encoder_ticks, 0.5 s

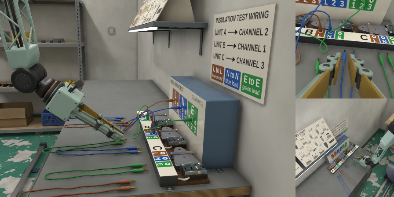R joints -62 55 114 -108 49 -12, 629 599 64, 80 -3 -60, -5 -100 -1, 20. Torso joints 157. Base. Camera 618 -262 404, 14 96 -24, 99 -14 1
1347,2674,3345,820,2604,1911,20,157,0,0,2048

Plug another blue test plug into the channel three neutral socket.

1355,2685,3337,807,2604,1904,20,157,0,0,2048
